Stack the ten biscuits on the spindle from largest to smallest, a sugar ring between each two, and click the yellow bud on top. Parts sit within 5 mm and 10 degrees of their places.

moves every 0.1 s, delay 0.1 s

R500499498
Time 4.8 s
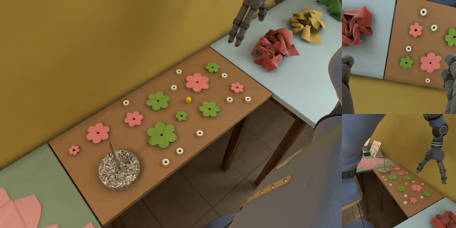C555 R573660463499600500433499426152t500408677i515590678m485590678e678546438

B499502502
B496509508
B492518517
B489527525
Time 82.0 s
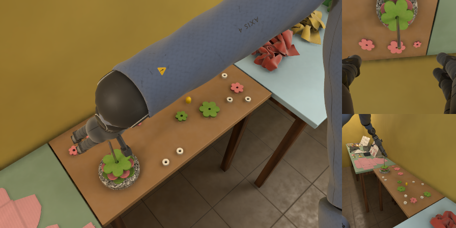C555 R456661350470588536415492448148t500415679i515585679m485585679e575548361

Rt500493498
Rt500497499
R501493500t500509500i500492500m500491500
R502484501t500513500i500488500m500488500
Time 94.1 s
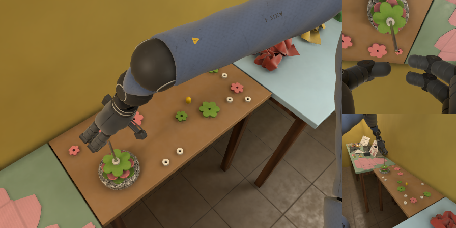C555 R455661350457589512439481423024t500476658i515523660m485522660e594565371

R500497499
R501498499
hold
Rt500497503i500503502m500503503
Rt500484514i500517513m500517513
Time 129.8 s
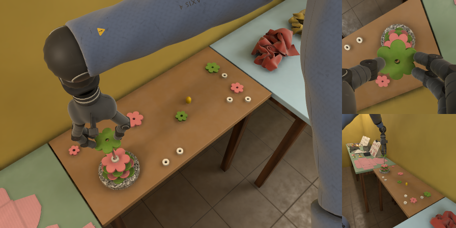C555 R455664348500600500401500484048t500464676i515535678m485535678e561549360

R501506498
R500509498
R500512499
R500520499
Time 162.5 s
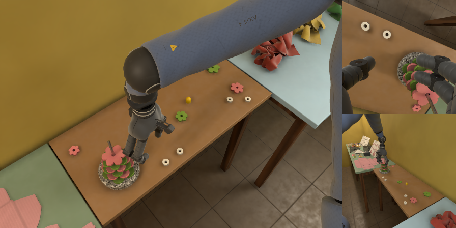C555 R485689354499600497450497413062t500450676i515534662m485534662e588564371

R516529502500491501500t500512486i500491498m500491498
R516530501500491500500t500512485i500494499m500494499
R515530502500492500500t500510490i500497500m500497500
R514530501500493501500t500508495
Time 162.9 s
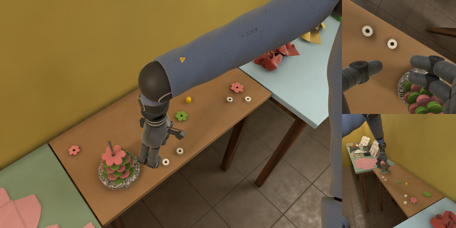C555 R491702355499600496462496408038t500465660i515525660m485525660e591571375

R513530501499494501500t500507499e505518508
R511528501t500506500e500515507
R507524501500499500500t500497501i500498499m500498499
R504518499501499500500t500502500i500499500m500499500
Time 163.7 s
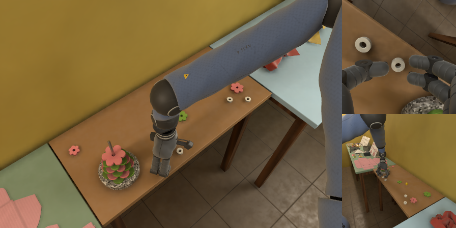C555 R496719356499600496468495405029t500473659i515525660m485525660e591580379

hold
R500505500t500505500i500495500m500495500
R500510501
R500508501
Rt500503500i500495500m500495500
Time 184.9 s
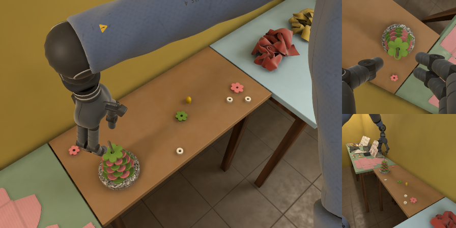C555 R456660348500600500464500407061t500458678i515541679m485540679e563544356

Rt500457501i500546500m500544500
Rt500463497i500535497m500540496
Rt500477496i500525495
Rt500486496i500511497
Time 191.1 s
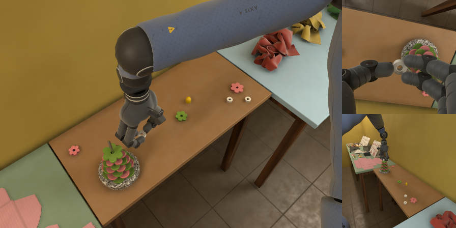C555 R476671356497600497432496427012t500481658i515516660m485515660e585561370

R470461488
R468464487
R467474487
R468486487
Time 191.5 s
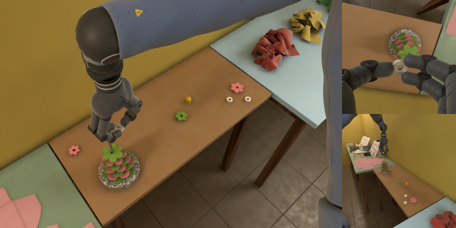C555 R462657351497600497432496427012t500481658i515516660m485515660e572549362

R480501492
R494510497
R501508499
hold
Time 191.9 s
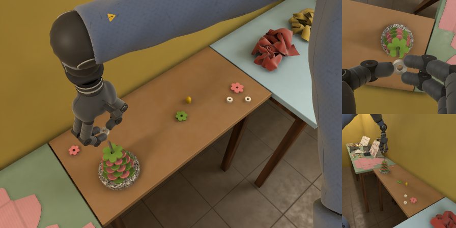C555 R456659349497600496432496427012t500481658i515516660m485515660e567549361

hold
hold
hold
R501507499t500506498i500493496m500494497
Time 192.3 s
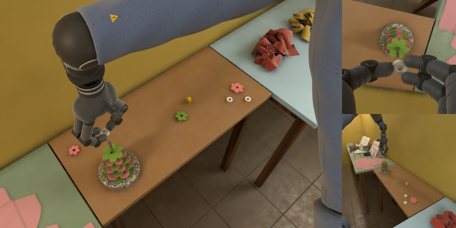C555 R456659349497600497432495427012t500481658i515516660m485515660e567549361

R502515499499500501500
R502518499498500501500
R501516500498500501500
R501513499498500501500
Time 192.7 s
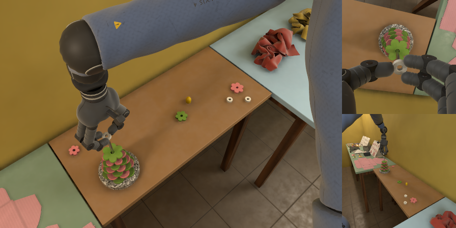C555 R456667349496600494432493427012t500481658i515516660m485514660e567554365

R501510498
R501507498500500501500
R501507499500500501500
R501506499
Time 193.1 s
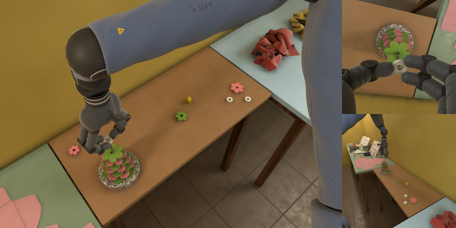C555 R456671349495600493432492427012t500481658i515516660m485514660e567557367

R502506499
R501507499
R501510499
R501515499
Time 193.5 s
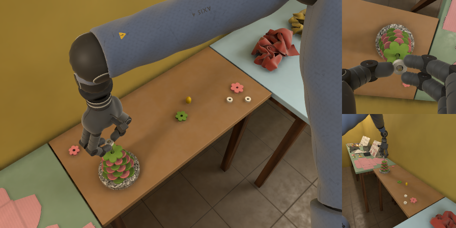C555 R456675349495600493432491427012t500481658i515516660m485514660e567559368

R501519499
R501520498
R501518499
R501514499
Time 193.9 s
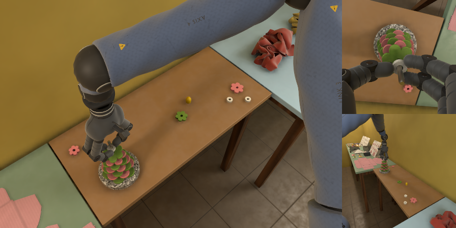C555 R456684349495600493432492427012t500481658i515516660m485514660e564563370

R501509498
R501503498
hold
R501498499
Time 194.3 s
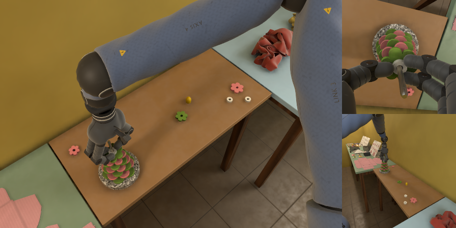C555 R456687349495600493432491427012t500481658i515516660m485514660e564565371

hold
Rt500503499i500495497m500496498
R501499499t500501500i500498499m500499499
R501500499t500499500i500501500m500501500
Rt500498500i500502500m500502500
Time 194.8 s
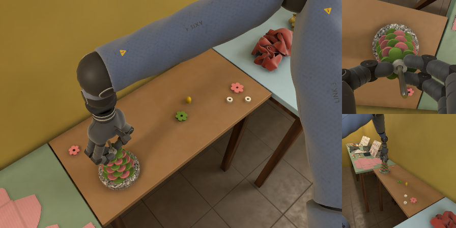C555 R456687349495600493432491427013t500480658i515516661m485515660e564565371

Rt500496500i500504500m500504500
R500499499t500495500i500505500m500505500
R500497499t500492501i500508500m500510500
R501489498t500492502i500506500m500508500
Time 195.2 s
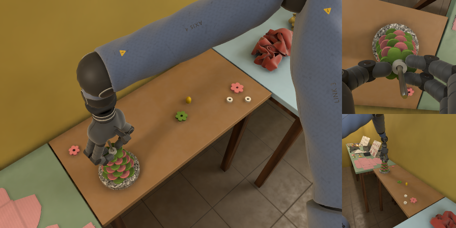C555 R456687349495600493432491427023t500475658i515521660m485520660e564565371

R501479498t500496501m500505500
R501467499t500501500m500501500
R501459499t500503499
R500456499
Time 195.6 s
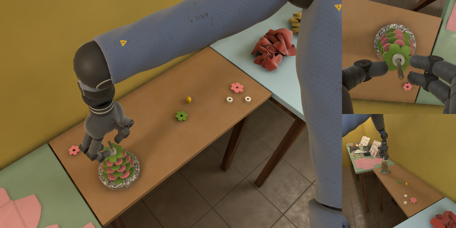C555 R456674349494600493432491427030t500473659i515525660m485525660e567559368

R500460499
R501468499
R501479499
R500489499
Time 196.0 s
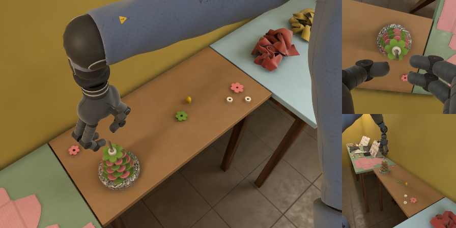C555 R456661349494600493432491427029t500474658i515525660m485525660e570553364

R501496499
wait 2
Rt500500501
Rt500493508i500507507m500507507
Rt500474518i500527517m500528517
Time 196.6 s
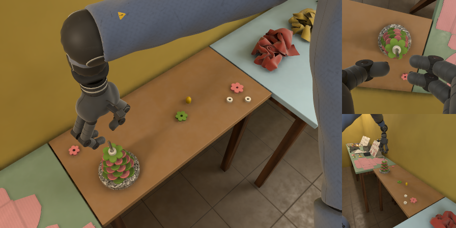C555 R456660349495600493432491427031t500473660i515526662m485526662e570553364

Rt500451520i500551519m500551519
Rt500446511i500557510m500557510
Rt500459501
Rt500478496i500520497m500520497
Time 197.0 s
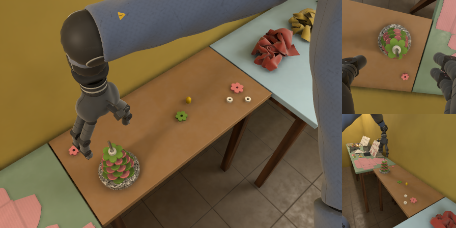C555 R456660349495600493432491427145t500417679i515584680m485584679e570553364

hold
Rt500497499
R501496499t500504500i500496500m500496500
R501488499t500513500i500488500m500488500
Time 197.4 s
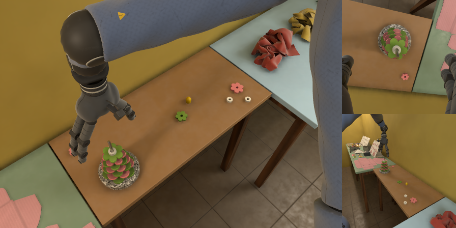C555 R456660349495600493432491427152t500409677i515589678m485589678e570553364

R503480501i500488500m500488500
R513479509t500510500i500489500m500489500
R524484518t500507500i500489500m500489500e523497499
R534498526t500506500i500489500m500489500e529494496
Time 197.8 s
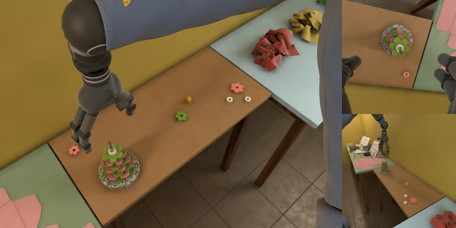C555 R462653353494600493432491427129t500423677i515574678m485574678e577550362

R538509530501500499500t500505500i500489500m500489500e530499499
R540516530t500506500i500489500m500489500e530510506
R539518530501501499500t500507500i500489500m500489500
R539518531502501499500t500508500i500489500m500489500
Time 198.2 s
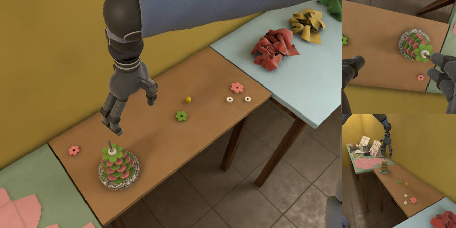C555 R478659366495600493432491427108t500431677i515561678m485561678e592553364

R539518530t500509500i500489500m500488500e525503499
R540518530502500498500t500509500i500489500m500488500e522492491
R540516530t500509500i500488500m500488500e521496493
R539517530t500509500i500488500m500488500e523506499
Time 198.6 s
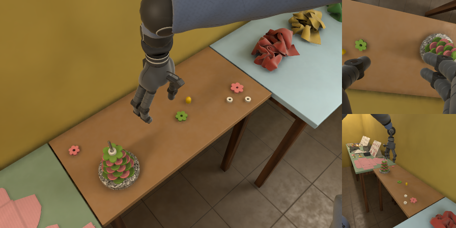C555 R495668380496600495432494427084t500441677i515548678m485547678e604553362

R539518531502500499500t500509500i500495500m500495500
R540519531t500509500i500495500m500495500
R539518530502501499500t500511500i500496500m500497500
R539517530t500511500
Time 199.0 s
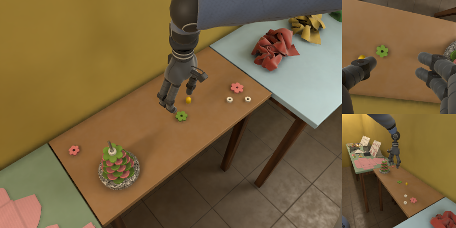C555 R512677394497600496432495427066t500452677i515541678m485540678e615557361

R538517530502500499500t500503499i500496499m500496499
R539518530t500503500i500499500m500499500
R539518530502501499500t500503499i500498499m500498499
R539517530502501499500t500509498i500495499m500495499
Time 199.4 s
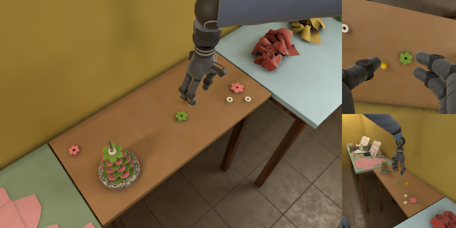C555 R528685408498600497431496427058t500458677i515538678m485538678e622558360

R539517530t500502500i500499500m500499500e505502500
R539518531502500499500i500502501m500502501e504503501
R540518531i500503501m500503501
R539518530502500499500t500499500
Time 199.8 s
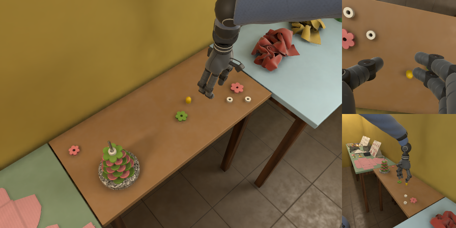C555 R545694421499600498431498428055t500460677i515537678m485537678e626559359

R539518530
R538518530502501499500
R537519529
R534523526
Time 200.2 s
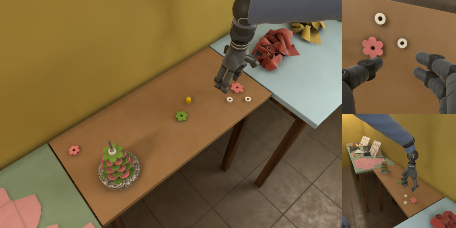C555 R562703435500600499431499428055t500460676i515538678m485538678e628563361

R528526522
R518524514
R508518505
R502508500
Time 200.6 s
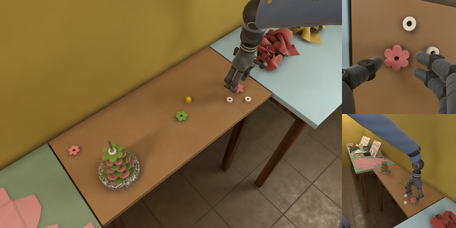C555 R570714442500600500431500428055t500460676i515538678m485538678e628568364

R500501498
hold
hold
hold
hold
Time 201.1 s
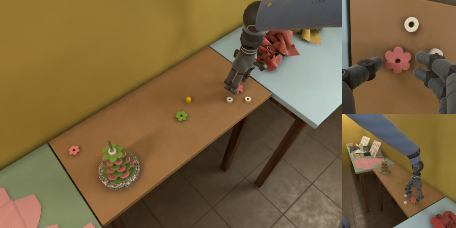C555 R570714442500600500431500428055t500460676i515538678m485538678e629568364

hold
R499499500
hold
R500499499
hold
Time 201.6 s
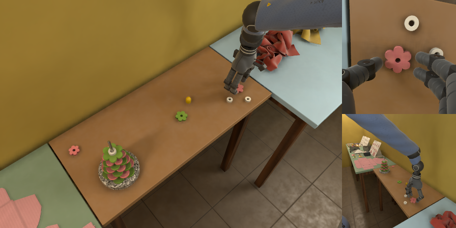C555 R570715442500600500431500428055t500460676i515538678m485538678e628569364

hold
R500502499t500508500i500491500m500491500
R500505500500499500500t500512500i500488500m500488500
R501504500t500512500i500487500m500488500
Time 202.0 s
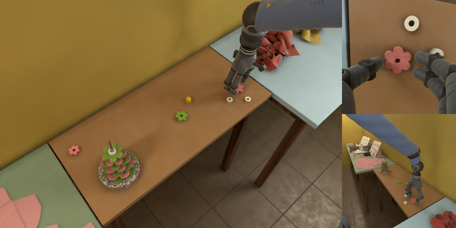C555 R570716442500600500431500428043t500466676i515532678m485532678e628569365

Rt500512500i500487500m500488500
Rt500511500i500499500m500499500
Rt500502499i500497499m500497499
Rt500505498i500495498m500495498
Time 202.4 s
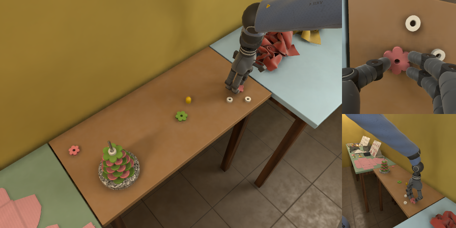C555 R570716442500600500431500427028t500475677i515525678m485525678e628569365

R500499499t500504497i500493498m500493498
Rt500506498i500493498
Rt500508497i500493498m500493498
R500498499i500493498
R500496499t500509497i500492498m500492498
R497488497t500510497
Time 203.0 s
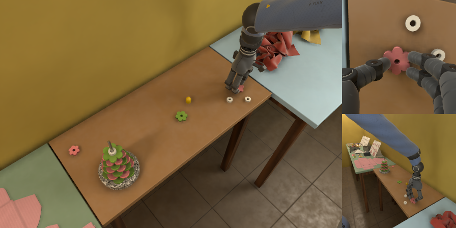C555 R570716442500600500431500427028t500474676i515524678m485524678e628569365

R493478493t500511496i500491497m500491497
R482472484
R472471475
R465474469500501499500
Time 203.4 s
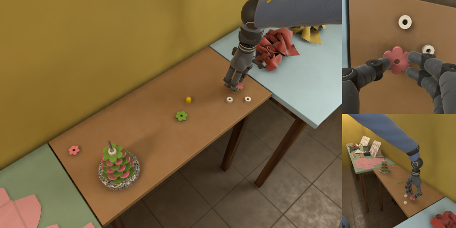C555 R565707438500600501431500427028t500474676i515524678m485524678e628564361

R460477466
R459480466499501500500
R460480467499502501500
R460480466
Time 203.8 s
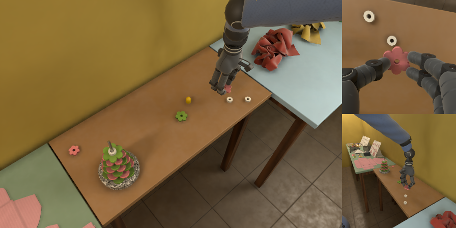C555 R548698424501600501430501429028t500474676i515524678m485524678e626560360

R460480465499501500500
R460480465499501500500
R460480466499502500500
R460480466
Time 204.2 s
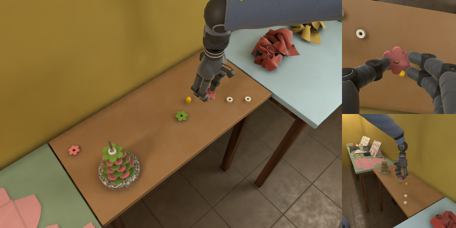C555 R530689409501600501428501430028t500474676i515524678m485524678e620559362

R460480466499501500500
R460479465500501501500
R460479466500502501500
R460479465e472498505
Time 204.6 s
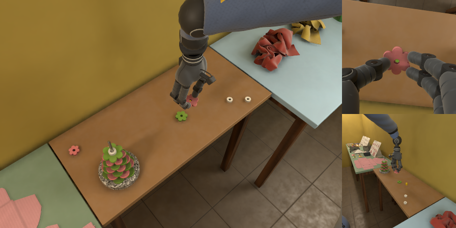C555 R512681395500600501427501432028t500474676i515524678m485524678e611559364

R461480466499501500500e470496504
R461480466499501500500e469496504
R460480466499502501500e468494502
R461480466
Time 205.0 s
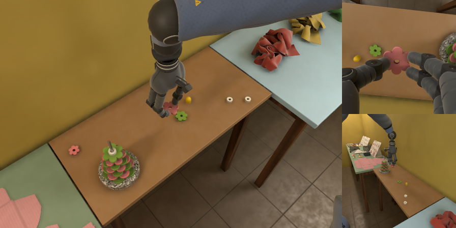C555 R495673380501600501425501434028t500474676i515524678m485524678e597555364

R461479465499501501500
R461479466
R460479466500502500500
R460480466
